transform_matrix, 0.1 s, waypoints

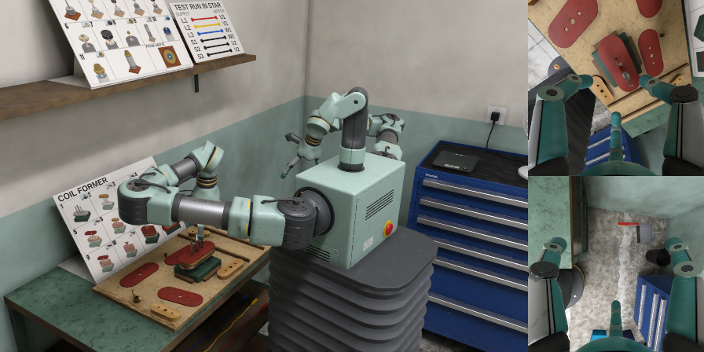R 430 -356 205, 39 -14 -91, -28 -96 2, 142, tips 0 -82 147, 71 41 147, -71 41 147. L 421 159 179, 12 1 -99, 98 15 12, 75, tips 0 46 147, 39 -23 147, -40 -23 147. Camera -520 998 878, 59 -71 -39, -76 -65 1
right matrix: 0.877 -0.281 0.390 0.430 -0.246 -0.959 -0.137 -0.356 0.413 0.024 -0.911 0.205; gripper: 0.142; thumb: 0.000 -0.082 0.147; index: 0.071 0.041 0.147; middle: -0.071 0.041 0.147
left matrix: -0.146 0.982 0.122 0.421 0.989 0.146 0.006 0.159 -0.012 0.121 -0.993 0.179; gripper: 0.075; thumb: 0.000 0.046 0.147; index: 0.039 -0.023 0.147; middle: -0.040 -0.023 0.147

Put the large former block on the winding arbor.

right matrix: 0.877 -0.281 0.390 0.430 -0.247 -0.959 -0.137 -0.356 0.412 0.024 -0.911 0.205
left matrix: -0.145 0.983 0.115 0.386 0.989 0.145 0.011 0.130 -0.006 0.115 -0.993 0.221; gripper: 0.063; thumb: 0.000 0.041 0.147; index: 0.035 -0.021 0.147; middle: -0.033 -0.019 0.147
